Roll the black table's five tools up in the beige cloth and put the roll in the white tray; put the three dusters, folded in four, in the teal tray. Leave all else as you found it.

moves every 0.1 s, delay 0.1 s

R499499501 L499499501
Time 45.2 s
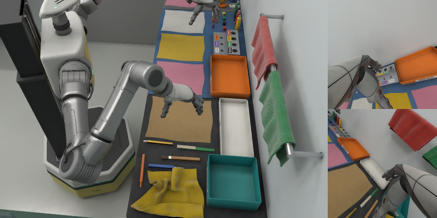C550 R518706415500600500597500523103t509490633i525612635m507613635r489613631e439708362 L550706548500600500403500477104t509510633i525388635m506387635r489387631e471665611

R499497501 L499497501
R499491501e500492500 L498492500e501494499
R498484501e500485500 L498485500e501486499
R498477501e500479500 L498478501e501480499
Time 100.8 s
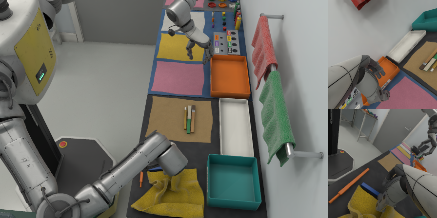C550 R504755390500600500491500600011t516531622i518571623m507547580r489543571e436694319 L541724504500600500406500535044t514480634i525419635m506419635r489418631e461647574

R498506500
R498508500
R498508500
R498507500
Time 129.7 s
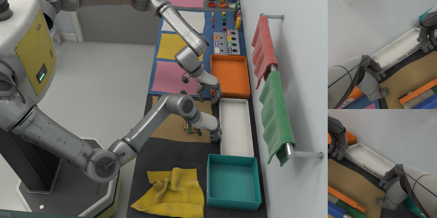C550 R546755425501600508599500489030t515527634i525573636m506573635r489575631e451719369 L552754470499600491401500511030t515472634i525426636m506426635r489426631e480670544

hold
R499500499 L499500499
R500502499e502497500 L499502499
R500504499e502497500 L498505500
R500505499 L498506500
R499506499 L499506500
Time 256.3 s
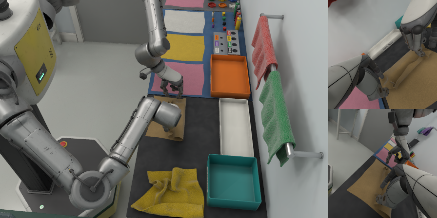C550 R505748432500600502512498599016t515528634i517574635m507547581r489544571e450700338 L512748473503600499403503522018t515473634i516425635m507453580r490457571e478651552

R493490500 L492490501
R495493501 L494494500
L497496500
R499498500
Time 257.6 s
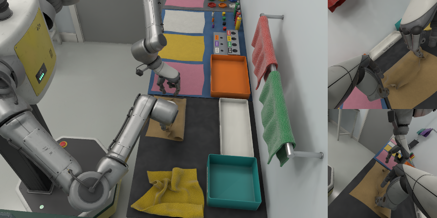C550 R503746432500600502512498599018t515526634i516575635m507547581r489544571e450699336 L510745473502600499403502522018t515474634i516425635m507453580r490457571e477649553

R497500499500508499500 L497500501
R496500499500513499500t500501500 L496500501
R495501499500516500500 L495501502i500501500
R495501499500518500500 L494501502
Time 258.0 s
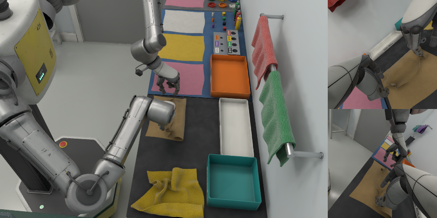C550 R503746432500600502526498597017t515527634i517574635m507547581r489544571e447702335 L509745473502600499403502522017t515472634i516426635m507453580r490457571e477649554

R494502500500518500500 L495501502
R494501500500518499500 L495501502
R494500500500518499500 L494501502500499500500
R494500500500518499500 L494501502
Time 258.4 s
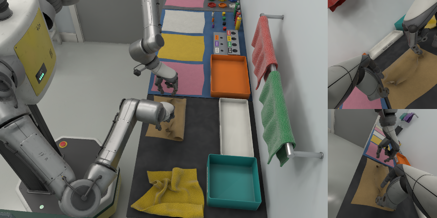C550 R501746432501600502550498586016t515528634i517574635m507547581r489544571e441710336 L507746474502600499402503522017t515472634i516426635m507453580r490457571e477650555

R495501499500518500500 L495501502
R495501499499518500500 L495501502
R494501500499518500500 L495501502
R494501500499518499500 L495501502
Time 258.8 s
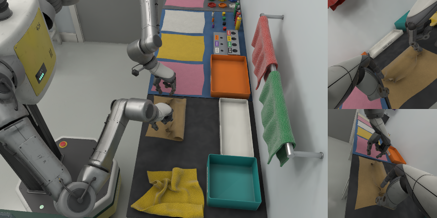C550 R499747431501600502572498570016t515528634i517574635m507547581r489544571e436718340 L505747475502600499402503521017t515472634i516426635m507453580r490457571e476651556

R494502499500518499500 L494501502501499500500
R495501500500518500500 L494501501
R495501500499518500500 L494501501
R494501500499518500500 L495501502
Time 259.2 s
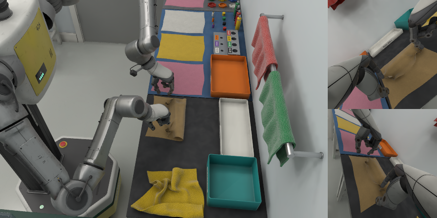C550 R497747431501600502588498548016t515528634i517574635m507547581r489544571e431725346 L503748476502600500402502520017t515472634i516426635m507453580r490457571e476651556

R494501500499518499500 L495501502
R495501500499518499500 L494501502
R494501499499518500500 L494501502
R494501500499518500500 L495501501500499500500
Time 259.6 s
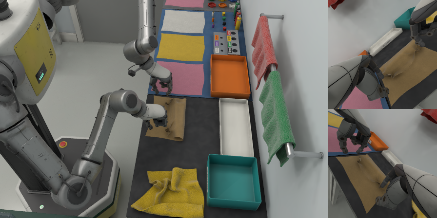C550 R495748431502600501597497523016t515528634i517574635m507547581r489544571e428731354 L501749477502600500402502520017t515472634i516426635m507453580r490457571e475652557

R494503500499517500500 L495502501
R495504500499514500500 L495503501
R495506499499509500500 L496506502
R495509500499505500500e497503503 L496509501
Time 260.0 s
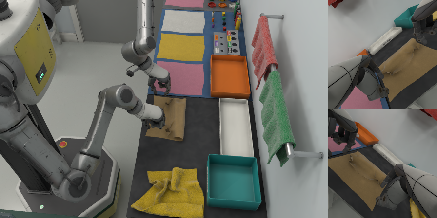C550 R493749431502600501600498500016t515528634i517574635m507547581r489544571e425735361 L499750478502600500402502519017t515472634i516426635m507453580r490457571e475654557

R495512499 L496511501
R495512499500501500500 L496512501
R495511499 L497511502
R495510499 L497510502
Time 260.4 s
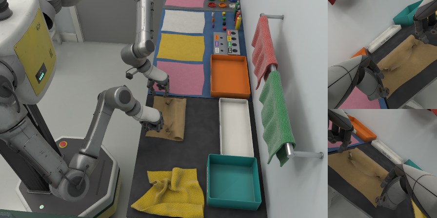C550 R491754431502600500600498496016t515528634i517574635m507547581r489544571e423737360 L498755478502600500402502520017t515472634i516426635m507453580r490457571e475658557

R496507499 L498506501
R498503499 L498503500
R499501500
R499500500
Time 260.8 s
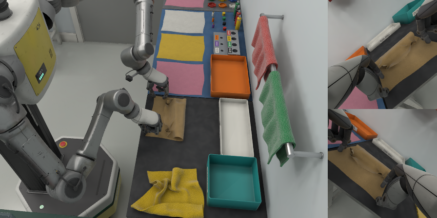C550 R490757430502600500600498496016t515528634i517574635m507547581r489544571e421737360 L498758479502600500402502519017t515472634i516426635m507453580r490457571e475659557

hold
hold
R500500500 L499500499
R500501500 L500501499
R500501499
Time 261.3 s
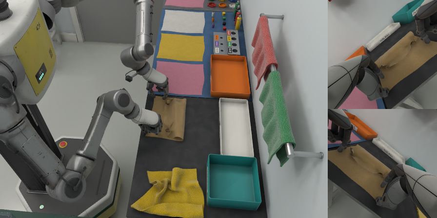C550 R491758431502600500600498497016t515528634i517574635m507547581r489544571e421737360 L498758479502600500402502519017t515472634i516426635m507453580r490457571e475660557

R499502499 L499501499
R499502499 L499501499
R500501500
R500501500 L500501500
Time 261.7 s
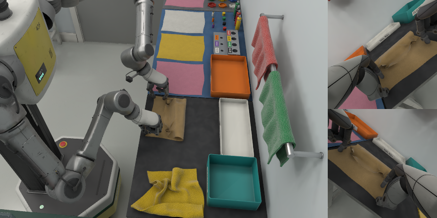C550 R491758430502600500600498497016t515528634i517574635m507547581r489544571e421737360 L498758479502600500402502520017t515473634i516426635m507453580r490457571e475660557

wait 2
R500501499t500502500 Lt500499500
R501501499t500506499i500495499m500500498r500500499 L501501499t500495499i500505499m500500498r500499498
R502501499t500507499m500500496r500500497 L502501499t500494499m500500496r500500497
R502501500 Lt500494499r500500497
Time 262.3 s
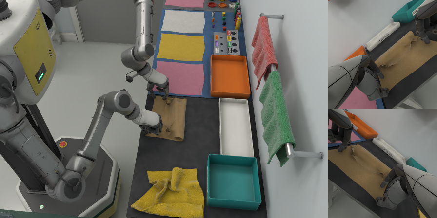C550 R491758430502600500600498497014t515528634i517572635m507547579r489544570e421737360 L498758478502600500402502520015t515472634i517428635m507453579r490456570e475660556

R502500500500500500500t500506499i500497500m500500496r500500497 L502500500t500495499i500503499m500500497r500500497
R502500499t500504499m500500497r500500497 L502500500t500496499i500501500m500500497r500500497
R502500499t500504499i500498500m500500497 L502500499t500497500i500502500m500500497r500500497
R501500499i500498500m500501497r500501498 L502500499t500498500i500500501m500500497r500499498
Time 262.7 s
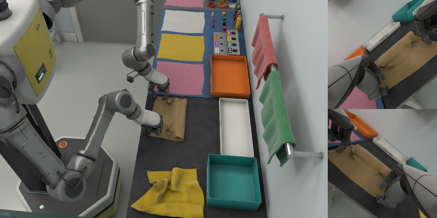C550 R492759430501600500600499497007t516534633i517568635m507547575r489544566e422737360 L499759478502600500402502520009t516468633i517432634m507453575r490457566e475660556

R501500500t500503500i500498500r500501498 Lt500497500i500501500r500499498
R501499500 L501500500t500496499i500502499
Rt500503500i500498500r500501499 Lt500496499i500503499r500499499
Rt500503499i500497499
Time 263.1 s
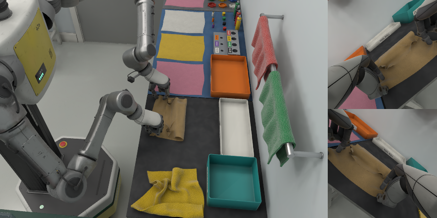C550 R493758430502600500600498497003t516537633i517566635m507548572r489545564e422737360 L500759478502600500402502520006t516466633i517434634m507453572r490456564e475660556

Lt500498500m500499499
Rt500502500
Ri500499500
Ri500499500 Lt500498500
R500500499 Lt500498500i500501500
Rt499501500i500498500 L500500499t500498500
hold
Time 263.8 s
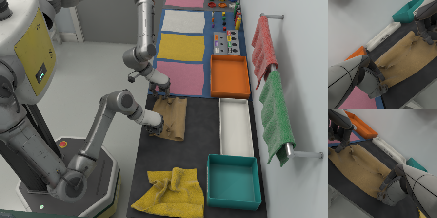C550 R493759430502600500600498497000t517540633i517563634m507548572r489545564e422737360 L500759478502600500402502520003t516463633i517435634m507452571r489455564e475660556

R499500499t500502500 Li500502500
Ri500498500
Rt500501500i500499500 Lt500498499
Rm500500501
Rt500499500i500501500m500500502r500499502 Lt500498500i500501500
Ri500502501m500499503
R500500499500500499500t500503500i500498500 Lt499498500i500502500r500500499
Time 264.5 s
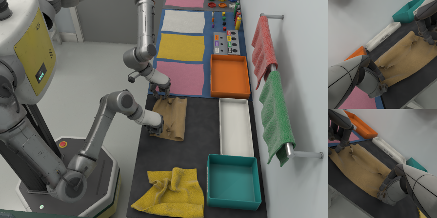C550 R493759430502600500600498497000t517541633i517562634m507547574r489544565e422737360 L500759478502600500402502520000t517461633i517437634m507452571r489455564e475660556

R500500499500500497500t500504499i500496499m500500499r500500499 L500499500t500497499i501503499m500500499
R500500499500500497500t500504499m500500497r500501498 L501499499t500497499
R500501500500500498500t500504499i501497499 L501500499t500497499r499499499
R500500500t500503499m500500497r500501498 L501499499t500498500
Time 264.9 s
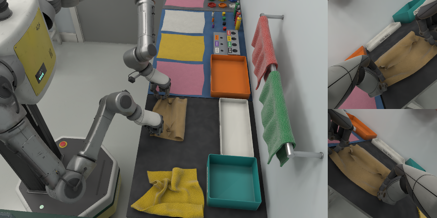C550 R493759430505600500600495497000t517543633i518559634m507547572r489545564e421737359 L501759478502600500402502520000t517459632i518440633m507452570r489455563e475660556

Rt500503499m500501498 L501499500t499499500m499500499
R500500500t500503499 Lt499500500
R500500500t500503499r500500499 L500499500t499500500
Rt500503499m500500499 Lt499500500
Rt500503499 L500499499t499499500
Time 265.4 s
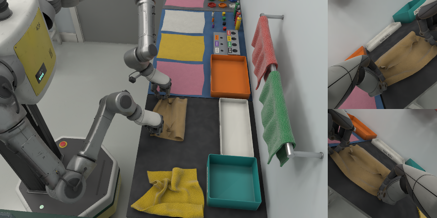C550 R494759430505600500600495497000t517543633i518559634m507548570r489546562e421737360 L501759478502600500402502520000t517458632i518440633m507452570r489454562e475660556

Rt500503499 Lt499499500
R500500499t500503499 Lt499499500i499501500
Rt500503499 Lt499500500
Rt500507498i500493498 Lt500495498i501505499
Rt501512496i502489496 Lt501490496i502510496
Rt501512495i502488495m500500499r500501499 Lt501489496i502510496m500500499r500500499
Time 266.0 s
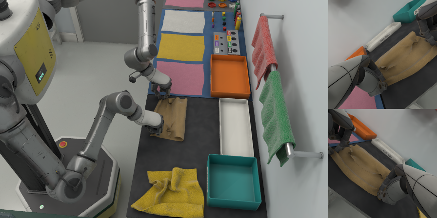C550 R494759430505600500600495497000t518544633i518558634m507548569r489546562e421737359 L501759478502600500402502520000t517457632i518442633m507452569r489454562e476660556

Rt501513495i502488495 Lt500489496
Rt501513495m500501499 Lt500489496m500499499r500500498
Rt501513495r500500499 Lt500489496
Rt501513495 Lt500489496
Rt501512495 Lt500489496m500500499
Rt501512495 Lt500489496i501510496
Rt501512495 Lt500489496
Rt501512496 Lt500489496
Rt501513496 Lt501489496
Rt501513496 Lt501489496
Rt501512495 Lt501489496
Rt501513495i502488495 Lt501489496
R500500500t501513495 L499499500t501489496
R500498500t501513495 L499498500t501489496
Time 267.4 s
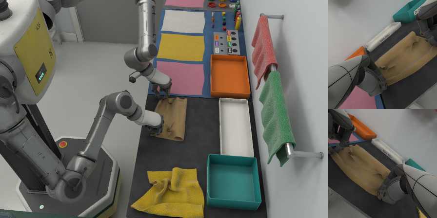C550 R494759430505600500600495497000t518545633i518558634m507549568r489546560e421737359 L501759478502600500402502520000t517457632i518442633m507451567r489454560e476660556

R500497500500500501500t501513495 L499496500t501489496
R500495500500500502500t501513495 L499494500t501489496
R500493500t501512495 L499493500t501489496
R500492500500500501500t501511496e509496501 L500492500t501489496
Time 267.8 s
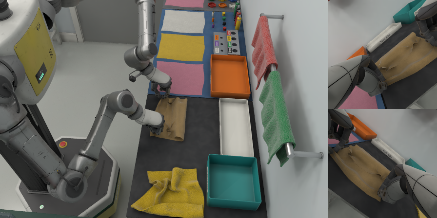C550 R494757430503600500600497497000t518546632i518557633m507549568r489546560e423737360 L501757478502600500402502519000t517457632i518442633m507451567r489454560e475658556

R501491500t501511496m500500499 L500491500t501489496
R502490500t501511496 L500490499t501489496
R502489500t499497502i499503502m499498512r500497511 L500490499t501489496
R501492500t500499502i500501502 L500492499t501489496
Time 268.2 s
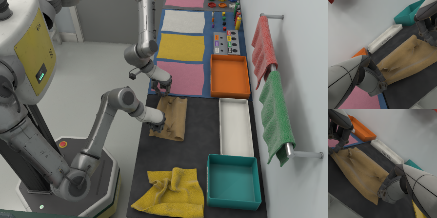C550 R495753430502600500600498497000t518545633i518558634m507548570r489545562e426735361 L502753478502600500402502520000t517457632i518442633m507451567r489454560e475656557

R501495500t500500502 L500494499t501489496
R500497500t500502500i500496500 Lt501489496
Rt501505498i501495498 Lt501489496
Rt501512496i502488496m500500497r500501497 Lt501489496
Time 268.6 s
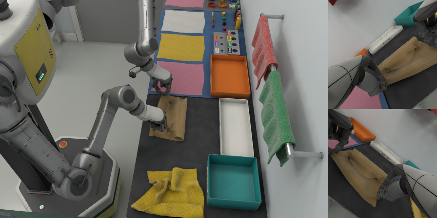C550 R495752430502600500600498497000t517545635i518558636m506547580r489543571e426735361 L502752478502600500402502519000t517457632i518442633m507451567r489454560e475655557

Rt501512496r500500497 Lt501489496
Rt500505499i500496499m500500496r500500497 Lt501489496
Rm500500497r500500497 Lt501489496
Rt501504499m500500497r500500497 Lt501489496
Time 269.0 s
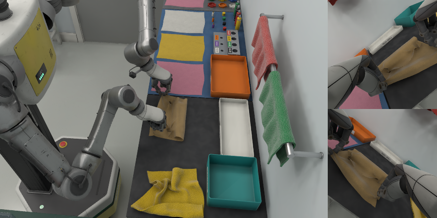C550 R495752431502600500600498497000t518545635i518558636m507547576r489544568e426735361 L502752478502600500402502520000t517457632i518442633m507451567r489454560e475655557

Rt501504498i501496499m500500497r500501497 Lt501489496
Lt501489496
Rm500500499r500501500 Lt501489496
Lt501489496
Lt501489496
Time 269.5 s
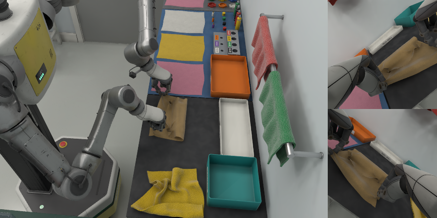C550 R495752430502600500600498497000t518545634i518558636m507547573r489545565e426735361 L502752478502600500402502520000t517457632i518442633m507451567r489454560e475655557

Lt501489496
Rt501504499 Lt501489496
Ri501497499 Lt501489496
Lt501489496
Ri500497499 Lt501489496
Lt501489496
Lt501489496
Lt501489496
Lt501489496
Lt501489496
Lt501489496
Lt501489496
Ri501497499 Lt501489496
Lt501489496
Lt501489496
Rt500503499 Lt501489496
Lt501489496
Lt501489496
Rt501503498 Lt501489496
Lt501489496
Lt501489496
Lt501489496
Lt501489496
Lt501489496
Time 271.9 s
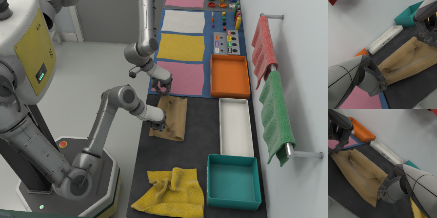C550 R495752430502600500600498497000t518545634i518558636m507547573r489545565e426735361 L502752478502600500402502520000t517457632i518442633m507451567r489454560e475655557

Lt501489496
Lt501489496
Lt501489496
Lt501489496
Lt501489496
Lt501489496
Lt501489496
Lt501489496
Lt501489496
Lt501489496
Lt501489496
Rt501504499 Lt501489496
Lt501489496
Lt501489496
Lt501489496
Lt501489496
Lt501489496
Lt501489496
Lt501489496
Lt501489496
Lt501489496
Lt501489496
Lt501489496
Lt501489496
Lt501489496
Lt501489496
Lt501489496
Lt501489496
Lt501489496
Lt501489496
Lt501489496
Lt501489496
Lt501489496
Lt501489496
Lt501489496
Lt501489496
Lt501489496
Lt501489496
Lt501489496
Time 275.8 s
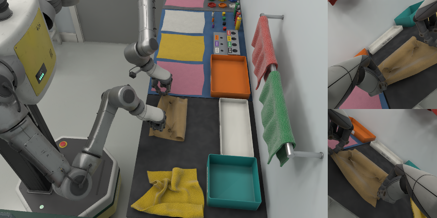C550 R495752430502600500600498497000t518545634i518558636m507547573r489545565e426735361 L502752478502600500402502520000t517457632i518442633m507451567r489454560e475655557

Lt501489496
Lt501489496
Lt501489496
Lt501489496
Lt501489496
Lt501489496
Lt501489496
Lt501489496
Lt501489496
Lt501489496
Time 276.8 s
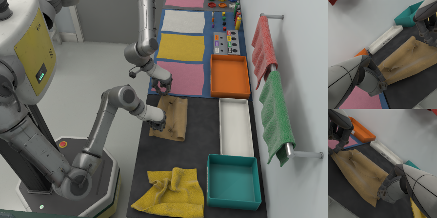C550 R495752430502600500600498497000t518545634i518558636m507547573r489545565e426735361 L502752478502600500402502520000t517457632i518442633m507451567r489454560e475655557

Lt501489496
Lt501489496
Lt501489496
Lt501489496
Lt501489496
Lt501489496
Lt501489496
Lt501489496
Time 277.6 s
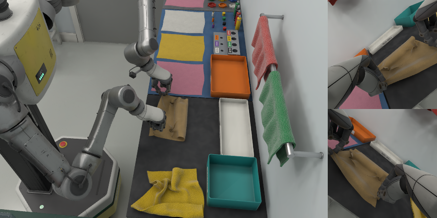C550 R495752430502600500600498497000t518545634i518558636m507547573r489545565e426735361 L502752478502600500402502520000t517457632i518442633m507451567r489454560e475655557

Lt501489496
Lt501489496
Lt501489496
Lt501489496
Lt501489496
Lt501489496
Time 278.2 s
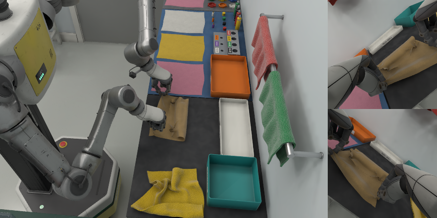C550 R495752430502600500600498497000t518545634i518558636m507547573r489545565e426735361 L502752478502600500402502520000t517457632i518442633m507451567r489454560e475655557

Lt501489496
Lt501489496
Lt501489496
Lt501489496
Lt501489496
Lt501489496
Lt501489496
Lt501489496
Lt501489496
Lt501489496
Lt501489496
Lt501489496
Lt501489496
Lt501489496
Lt501489496
Ri500498499 Lt501489496
Lt501489496
Lt501489496
Rt500503499 Lt501489496
Lt501489496
Lt501489496
Lt501489496
Lt501489496
Lt501489496
Lt501489496
Lt501489496
Lt501489496
Lt501489496
Lt501489496
Lt501489496
Lt501489496
Lt501489496
Lt501489496
Lt501489496
Lt501489496
Lt501489496
